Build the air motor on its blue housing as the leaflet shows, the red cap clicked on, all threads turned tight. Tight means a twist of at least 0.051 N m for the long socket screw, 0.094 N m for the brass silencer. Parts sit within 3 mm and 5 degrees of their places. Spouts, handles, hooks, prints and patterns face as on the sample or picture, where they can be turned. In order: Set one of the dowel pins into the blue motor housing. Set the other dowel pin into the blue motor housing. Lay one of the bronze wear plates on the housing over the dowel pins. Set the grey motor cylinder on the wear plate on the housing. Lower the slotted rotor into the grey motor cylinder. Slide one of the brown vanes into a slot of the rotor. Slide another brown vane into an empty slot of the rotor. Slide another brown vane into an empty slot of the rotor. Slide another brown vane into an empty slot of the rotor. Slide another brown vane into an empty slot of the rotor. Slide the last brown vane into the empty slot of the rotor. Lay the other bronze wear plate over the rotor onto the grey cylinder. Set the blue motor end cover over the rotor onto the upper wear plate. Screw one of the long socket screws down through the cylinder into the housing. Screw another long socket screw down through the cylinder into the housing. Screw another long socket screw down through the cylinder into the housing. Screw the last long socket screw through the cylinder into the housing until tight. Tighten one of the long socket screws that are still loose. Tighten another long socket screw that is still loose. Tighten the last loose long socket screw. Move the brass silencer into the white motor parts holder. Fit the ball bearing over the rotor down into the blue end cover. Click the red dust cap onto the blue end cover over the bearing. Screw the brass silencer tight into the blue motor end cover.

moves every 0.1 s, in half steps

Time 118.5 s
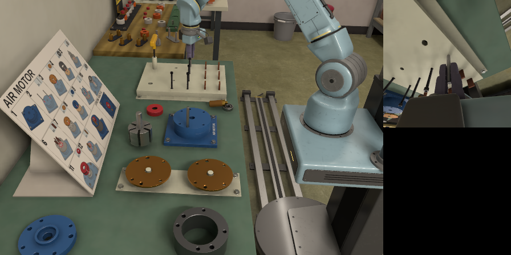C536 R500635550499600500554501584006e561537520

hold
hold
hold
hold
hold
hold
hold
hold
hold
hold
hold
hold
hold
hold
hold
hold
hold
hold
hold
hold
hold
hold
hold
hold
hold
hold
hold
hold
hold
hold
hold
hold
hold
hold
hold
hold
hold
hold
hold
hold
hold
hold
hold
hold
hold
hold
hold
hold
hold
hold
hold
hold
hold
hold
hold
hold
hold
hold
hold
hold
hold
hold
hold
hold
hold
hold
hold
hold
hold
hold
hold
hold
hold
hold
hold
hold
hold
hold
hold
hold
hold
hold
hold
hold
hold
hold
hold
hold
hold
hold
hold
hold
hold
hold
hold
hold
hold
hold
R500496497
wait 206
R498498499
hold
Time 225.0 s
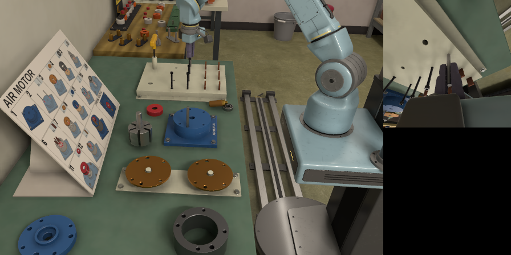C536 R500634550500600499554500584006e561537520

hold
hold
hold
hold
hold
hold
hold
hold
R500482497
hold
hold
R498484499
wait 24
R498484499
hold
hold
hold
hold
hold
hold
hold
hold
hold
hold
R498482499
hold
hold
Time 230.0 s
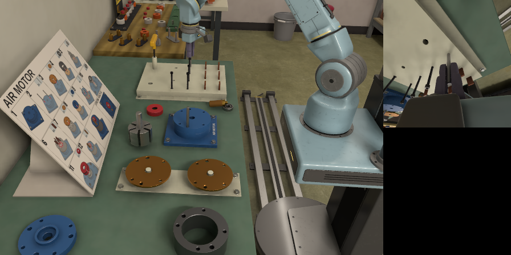C536 R500634550500600499554500584006e561537520

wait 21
R500484497
hold
hold
hold
hold
hold
hold
hold
hold
hold
hold
hold
R498482499
hold
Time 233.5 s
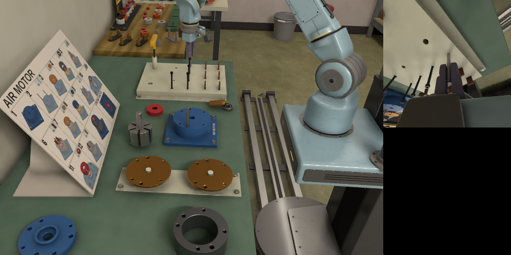C536 R500633550500600499554500584007e561537520

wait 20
R500484497
hold
hold
hold
hold
hold
hold
hold
hold
R498484499
hold
hold
hold
hold
hold
hold
hold
hold
hold
hold
R500484497
hold
hold
hold
hold
R498484499
hold
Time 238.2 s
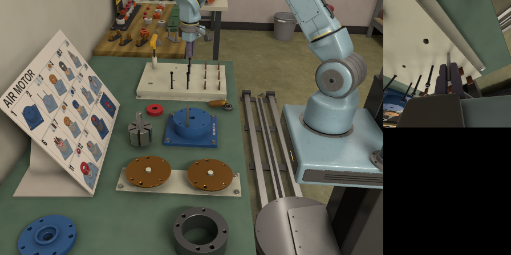C536 R500633550500600500554500584006e561536520

hold
hold
hold
hold
hold
hold
hold
hold
hold
hold
hold
R500484497
hold
hold
hold
hold
hold
hold
hold
hold
hold
R498484499
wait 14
R500484497
hold
hold
hold
hold
hold
hold
hold
hold
hold
hold
hold
hold
hold
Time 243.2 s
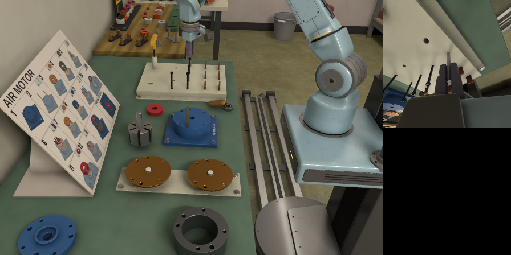C536 R500632550500600500554500584006e561536519

hold
R498484499
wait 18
R500484497
hold
hold
hold
hold
hold
hold
hold
hold
hold
hold
hold
hold
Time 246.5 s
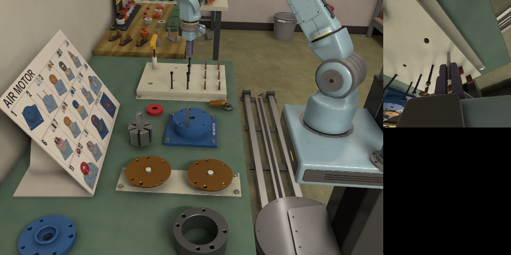C536 R500631550500600500554500584006e561536519

hold
hold
hold
hold
R500500500
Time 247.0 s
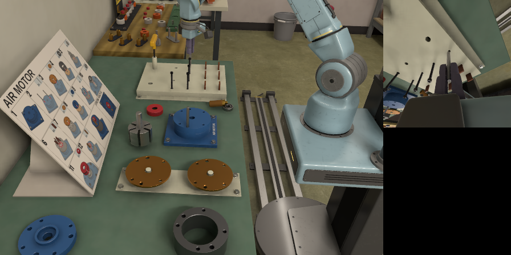C536 R500630550499600500554501584006e562535519

hold
hold
hold
hold
hold
hold
hold
R500498500
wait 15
R500498500
hold
hold
hold
hold
hold
hold
hold
hold
hold
hold
hold
hold
hold
hold
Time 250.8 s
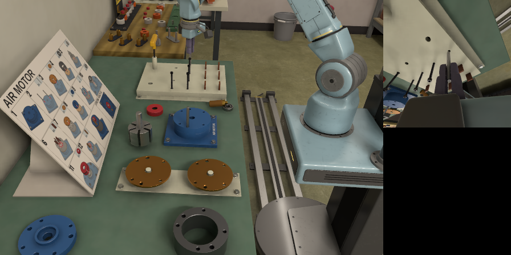C536 R500630550500600500554501584006e562535519

R500478500
R500454500
R501432496
R500426484
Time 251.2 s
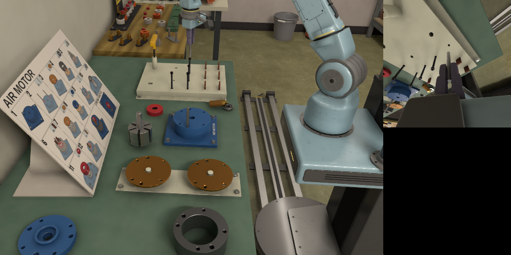C536 R500619549499600500554501584006e565532516

R500442457
R499466431e520472465
R501486411
R501494398
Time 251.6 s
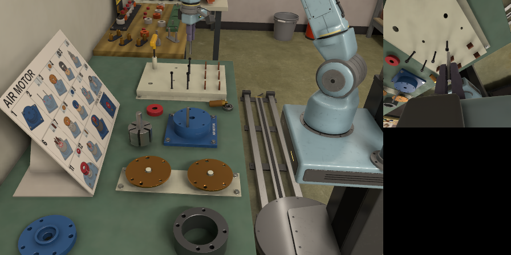C536 R500612533499600500554501584006e569526508

R499498394
R500498397
R500498397
R501498398
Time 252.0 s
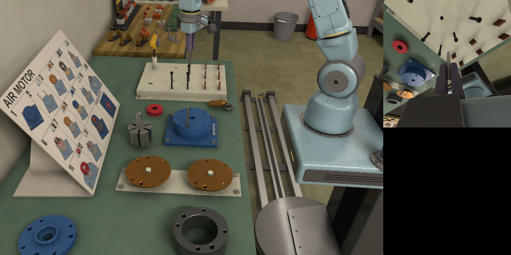C536 R500611510500600500554500584006e571522497

R501498398
R500498397
R500498397
R501498398
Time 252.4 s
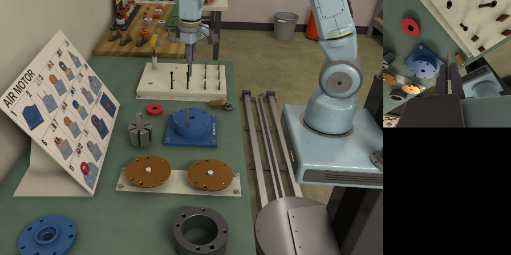C536 R501611487500600500554500584006e571519488

R501498395498500499500
R500500399
R499512412
R499526431e478510486
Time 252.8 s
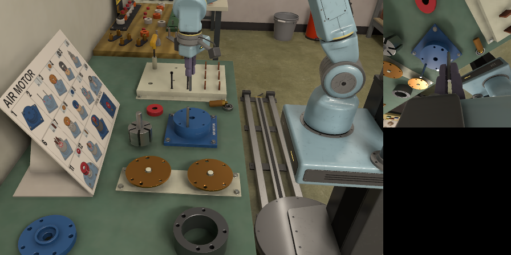C536 R501613466500600499554500584006e570519481

R500534457
R500538479
R499530492
R500520500
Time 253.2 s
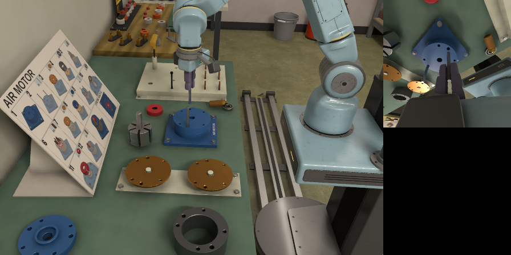C536 R501620461501600499554501584006e565522480

hold
R500502500
hold
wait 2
R499512502
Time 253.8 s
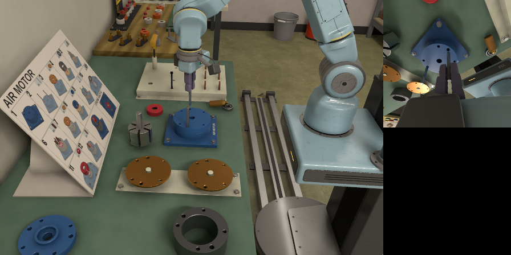C536 R501621462500600499554501584006e564522480

R499524502502498501500
R498526499
R501522498
R500522500
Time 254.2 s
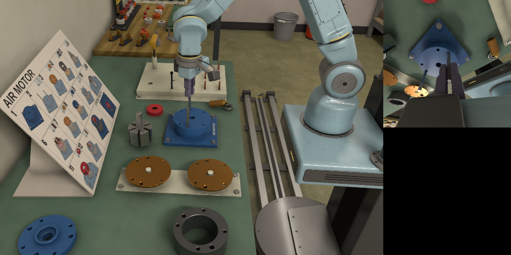C536 R501626461500600500553500585006e562523480

R500524500
R500524500
R500526500
R500526500
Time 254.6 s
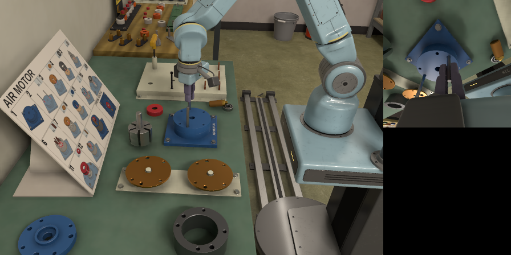C536 R500630461500600500553500585007e559525480

R500528500
R500528500
hold
hold
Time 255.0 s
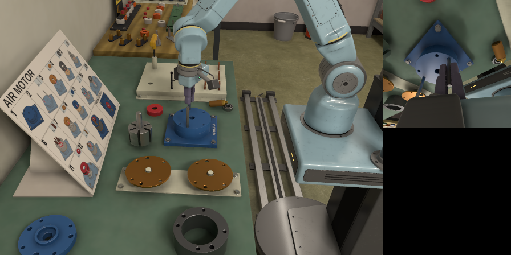C536 R500631462499600500553500585006e558525480

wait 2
R500508500
R500502500500500500510
R500500500500500500509
hold
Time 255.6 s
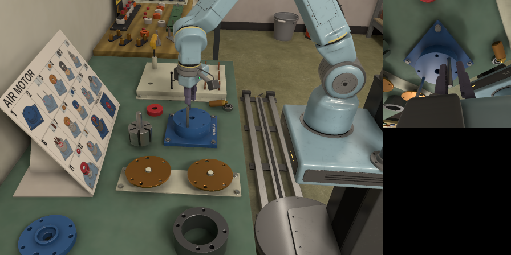C536 R500631461500600500553500585015e558525480

hold
hold
hold
R500480500
R500460497
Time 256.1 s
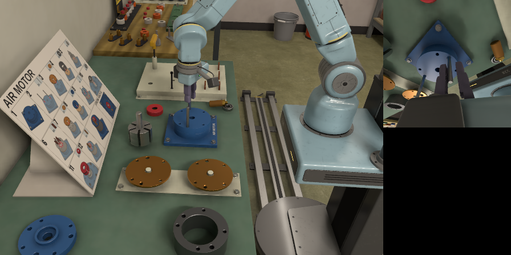C536 R500628462500600500553500585015e559525480

R500436497
R501428493504496501507
R515456468519482503500
R527494439534468506500
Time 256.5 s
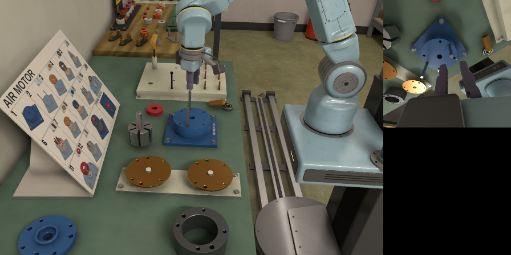C536 R503617457497600509545493589022e567520476

R533514422545460510500
R534520421548458512500
R534522418549458511500e491514421
R532522417547458509500
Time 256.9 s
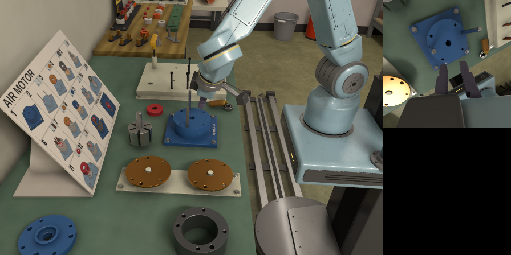C536 R510622439482589541518462591022e567521460

R534522415549456511500
R532520414549458511500
R531518416547458509500
R529518414547456509500
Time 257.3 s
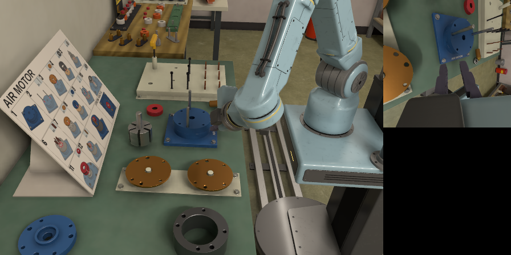C536 R518626420458568560494432573022e566528438

R532518411546456511500
R532518411546458511500
R532518411547458509500
R532520411547458509500
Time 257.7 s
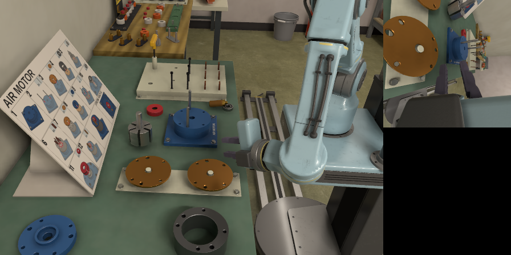C536 R525630400433541562481410539022e571540415

R530528420542462510500
R522536435533470508500
R513544458522480506500
R507544480510490504500
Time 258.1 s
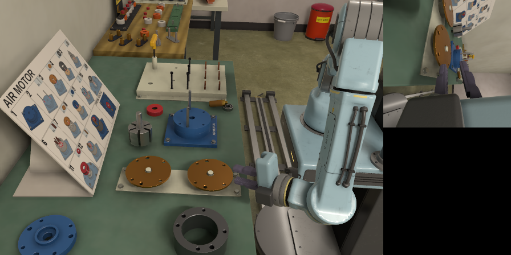C536 R529638388420524555481403514022e579552398

R504536493
R500522497500498500500
R500510500
hold
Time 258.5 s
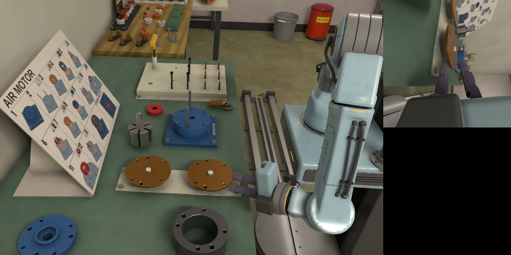C536 R529643387419523554481403513022e579557395

hold
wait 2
R489502506
R478506513
R474508517
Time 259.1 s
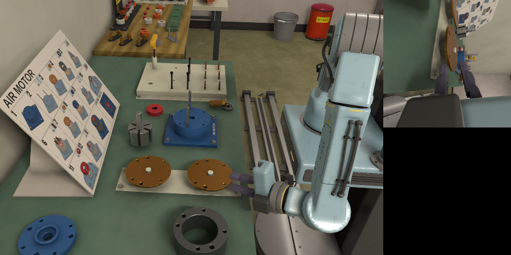C536 R527643389419524554481403514022e578557395

R476506516
R481502513
R488500508
hold
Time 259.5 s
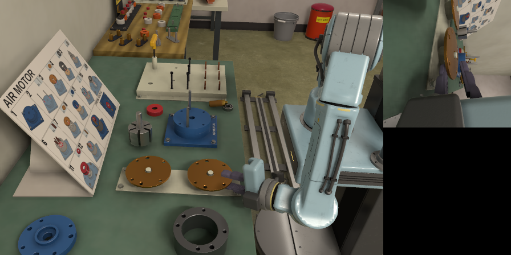C536 R523644391419524554481403514022e575557396

R497500503
R499500502500502500477
hold
hold
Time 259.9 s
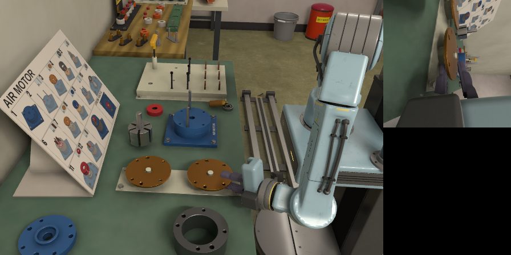C536 R523644392420524555481403514014e575558396

hold
hold
hold
hold
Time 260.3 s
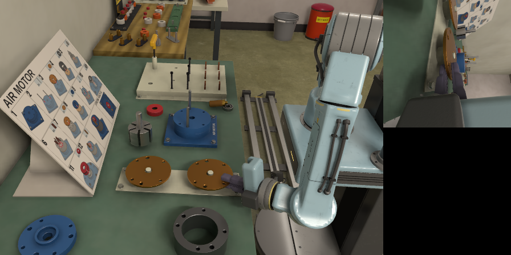C536 R523643392419522555482402513008e575558396

hold
R500494500e492488512
R499480502e494478519
R499470502e502470523
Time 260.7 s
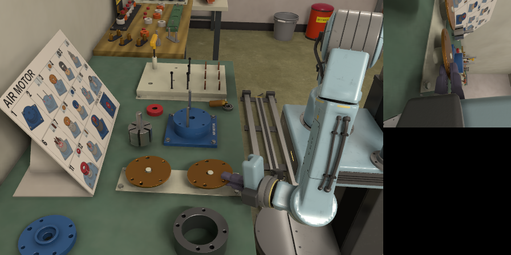C536 R522641392419521555483402513005e575556397

R502462501e506466524
R498448511502500501500
R495442524
R490446552505498507500
